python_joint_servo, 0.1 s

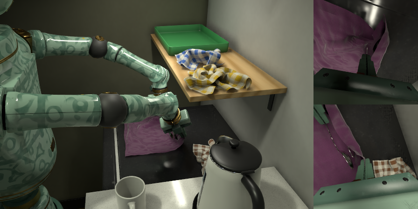R joints 83 -8 -114 42 -106 44 -33, 630 72 53, 43 28 -86, 90 -21 38, 2. L joints 83 29 -105 58 120 -71 -45, 583 227 34, 4 -18 -98, 100 -1 4, 1. Torso joints 386. Base. Camera 348 -768 679, 18 86 -48, 98 -21 -1
right.servo_j([1.454, -0.139, -1.992, 0.726, -1.857, 0.765, -0.584])
right.gripper.move(0.002)
left.servo_j([1.449, 0.515, -1.826, 1.019, 2.096, -1.237, -0.790])
left.gripper.move(0.001)
torso.move(0.386)
base.move(0.000, 0.000, 0.000)

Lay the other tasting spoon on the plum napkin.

right.servo_j([1.454, -0.139, -1.992, 0.726, -1.859, 0.764, -0.582])
right.gripper.move(0.000)
left.servo_j([1.438, 0.492, -1.814, 0.970, 2.108, -1.247, -0.815])
left.gripper.move(0.000)
